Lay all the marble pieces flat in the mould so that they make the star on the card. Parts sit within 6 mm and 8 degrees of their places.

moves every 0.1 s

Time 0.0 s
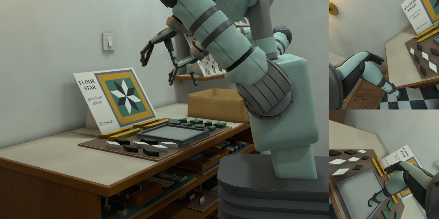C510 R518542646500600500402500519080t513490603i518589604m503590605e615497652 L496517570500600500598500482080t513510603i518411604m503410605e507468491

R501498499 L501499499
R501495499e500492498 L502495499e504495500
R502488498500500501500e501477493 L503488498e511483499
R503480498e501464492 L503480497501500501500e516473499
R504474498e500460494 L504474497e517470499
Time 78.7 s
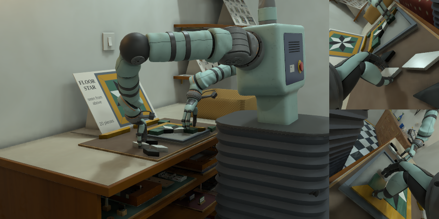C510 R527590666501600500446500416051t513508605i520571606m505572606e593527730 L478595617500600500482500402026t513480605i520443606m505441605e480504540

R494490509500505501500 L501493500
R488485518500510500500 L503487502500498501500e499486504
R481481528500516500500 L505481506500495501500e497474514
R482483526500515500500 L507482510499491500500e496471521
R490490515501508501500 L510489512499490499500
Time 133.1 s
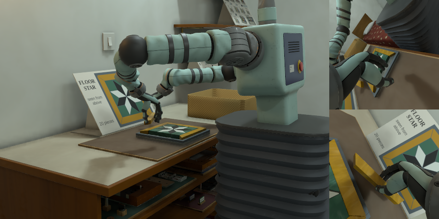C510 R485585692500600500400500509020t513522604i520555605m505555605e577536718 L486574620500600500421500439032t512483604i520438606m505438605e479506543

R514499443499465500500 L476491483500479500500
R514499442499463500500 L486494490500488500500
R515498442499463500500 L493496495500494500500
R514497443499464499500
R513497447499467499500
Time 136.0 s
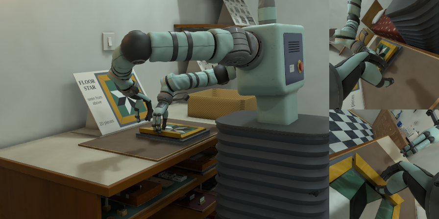C510 R496589642501600500446500416020t513522604i519555605m505555605e565539705 L480572616500600501432501427032t512483604i520438606m505438605e481503535

R504500503t500516495
R504499503
R504499502
hold
R502499500
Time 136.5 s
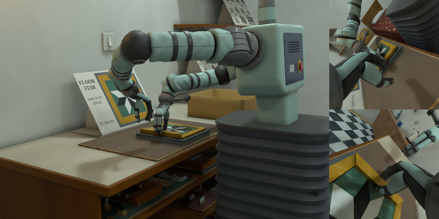C510 R497590643501600500446500416020t513522604i519555605m505555605e566539706 L480572616500600501432501427032t512483604i520438606m505438605e481503535

R501499500
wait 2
R502499500t501512497i500493498m500495498
Rt500504499i500498499m500498499
Rt500499500i500501500m500501500
Ri499501500m500501500
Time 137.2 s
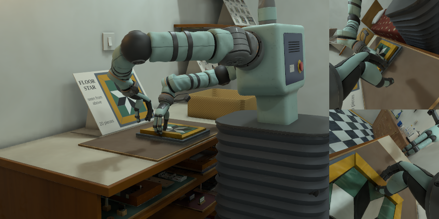C510 R497590643501600500446500416022t512522604i520557605m505557605e566539706 L480572616500600501432501427032t512483604i520438606m505438605e481503535

Rt500498500i499501500m500501500
Rt500497500i500502500m500502500
Rt500494500i500504500m500504500
Rt500494500
Rt500495500
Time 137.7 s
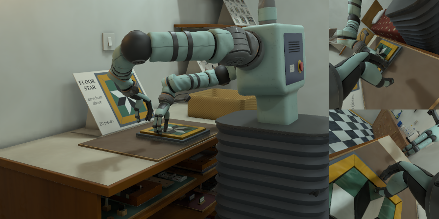C510 R497590643501600500446500416031t512517604i519561605m505561605e566539706 L480572616500600501432501427032t512483604i520438606m505438605e481503536

Rt500496500
R501498501
R503495503
R506491507t501501500
R510489514t501502500
R514487521i501501500m500501500
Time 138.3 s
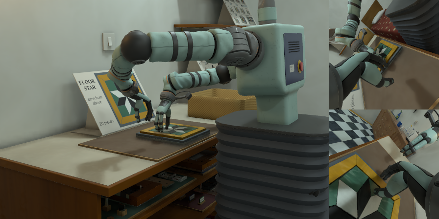C510 R499587647500600500446500416033t513515604i519561605m505561605e569538710 L480572616500600501432501427032t512483604i520438606m505438605e481503536

R520488529t500502500
R525489536
R530489543
R533488548
R534488551
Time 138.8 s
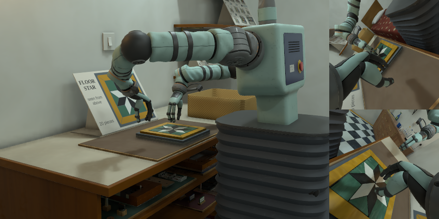C510 R513581667500600500446500416032t513517604i520562605m506562605e586533725 L480572616500600501432501427032t512483604i520438606m505438605e481503535

R535487553
R535487552500500500500
R534488550
R530489545
R526490539
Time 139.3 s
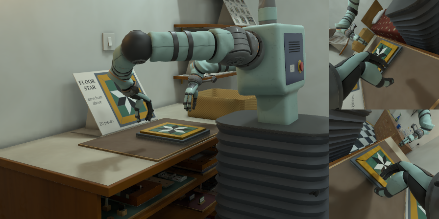C510 R531575695499600500446499416032t513517604i520562605m506562605e611523735 L480572617500600501432501427032t512483604i520438606m505438605e481504535

R521492532
R517494524
R511496516
R506497509
R504498503
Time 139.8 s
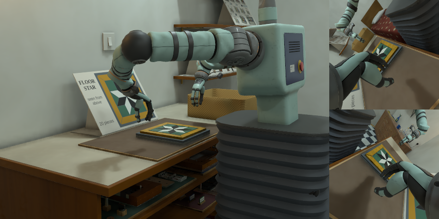C510 R538572707500600500446500416032t513517604i520562605m506562605e620519736 L480572617500600501432501427032t512483604i520438606m505438605e481504536

hold
hold
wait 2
R500499499
hold
hold
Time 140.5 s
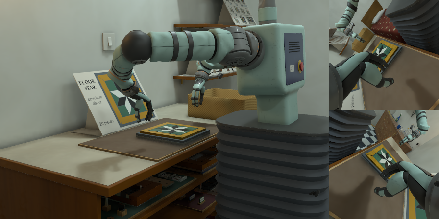C510 R539572707500600500446500416032t513517604i520562605m506562605e620519736 L480572617500600501432501427032t512483604i520438606m505438605e481504536

hold
hold
hold
hold
hold
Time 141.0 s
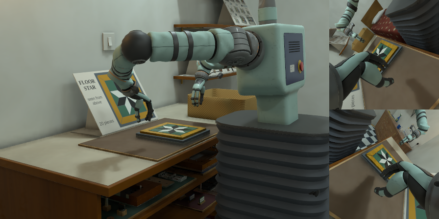C510 R539572707500600500446500416032t513517604i520562605m506562605e620519736 L480572617500600501432501427032t512483604i520438606m505438605e481503536

done
